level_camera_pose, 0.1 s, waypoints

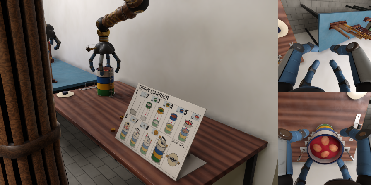R -215 413 1584, 0 100 1, 13 -1 99, 130, tips 0 -74 179, 75 0 179, 0 75 179, -74 0 179. L -575 279 1649, -5 76 64, -99 -13 8, 56, tips 0 38 179, 37 0 179, 0 -38 179, -37 0 179. Base. Camera 581, 0 34 94, 100 0 0
R446603646500600501513499599130t500500500i500500500m500500500r500500500 L356570662495576564401487508056t500500500i500500500m500500500r500500500 B500500500

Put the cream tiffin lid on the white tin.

R446590646499600500513500599130i501500500r499501500 L356570662496576564401488508056
